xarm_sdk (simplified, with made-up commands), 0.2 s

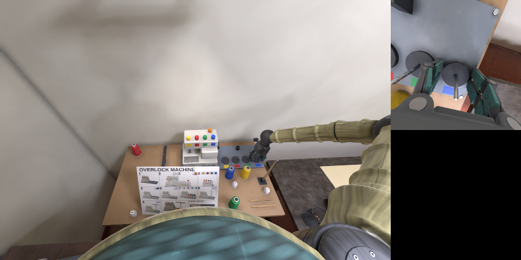R 599 -579 31, 0 0 -100, -18 -98 0, 64. Base. Head -13 46. Camera 129 -19 922, 68 -16 -72, -22 -97 0
arm.set_servo_cartesian([599.5, -579.1, 31.1, 180.0, -0.1, -10.2])
arm.set_gripper_position(483)
base.move(0.0, 0.0, 0.0)
head.move(-12.9, 45.9)

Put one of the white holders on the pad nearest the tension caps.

arm.set_servo_cartesian([598.0, -578.4, 55.3, 180.0, -0.1, -10.3])
